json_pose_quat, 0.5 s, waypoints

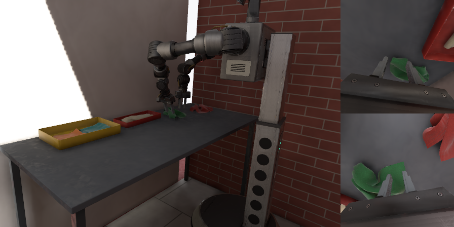R 552 -214 52, 0 0 -100, -72 -69 0, 29. L 524 5 65, -9 -37 -93, 97 -23 0, 49. Base. Camera -293 1339 448, 50 -83 -25, -85 -53 4
{"right": {"position": [0.552, -0.214, 0.052], "rotation": [0.001, 0.920, -0.392, -0.001], "gripper": 0.029}, "left": {"position": [0.524, 0.005, 0.065], "rotation": [0.119, 0.770, 0.609, -0.150], "gripper": 0.049}, "base": [0.000, 0.000, 0.000]}

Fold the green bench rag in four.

{"right": {"position": [0.556, -0.216, 0.014]}, "left": {"rotation": [0.119, 0.769, 0.610, -0.149]}}
